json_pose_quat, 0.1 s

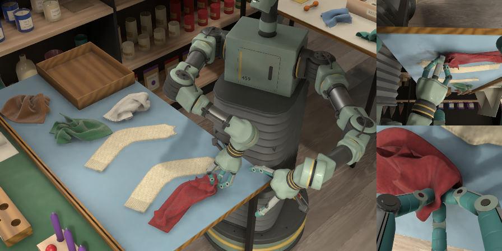R 498 12 33, 19 -31 -93, -50 79 -37, 8, tips 0 -14 145, 10 6 145, -9 5 144. L 564 209 147, -22 -57 -79, 95 6 -30, 142, tips 0 82 147, 71 -41 146, -71 -41 147. Base. Camera 1600 472 1315, -68 -35 -65, -44 90 -2
{"right": {"position": [0.498, 0.012, 0.033], "rotation": [0.049, -0.273, 0.944, -0.181], "gripper": 0.008, "thumb": [0.000, -0.014, 0.145], "index": [0.010, 0.006, 0.145], "middle": [-0.009, 0.005, 0.144]}, "left": {"position": [0.564, 0.209, 0.147], "rotation": [0.109, 0.615, 0.719, -0.304], "gripper": 0.142, "thumb": [0.000, 0.082, 0.147], "index": [0.071, -0.041, 0.146], "middle": [-0.071, -0.041, 0.147]}, "base": [0.000, 0.000, 0.000]}

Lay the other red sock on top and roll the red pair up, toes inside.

{"right": {"position": [0.499, 0.010, 0.044], "rotation": [0.031, -0.276, 0.954, -0.112], "gripper": 0.009, "thumb": [0.000, -0.013, 0.145], "index": [0.011, 0.006, 0.145], "middle": [-0.010, 0.006, 0.145]}}
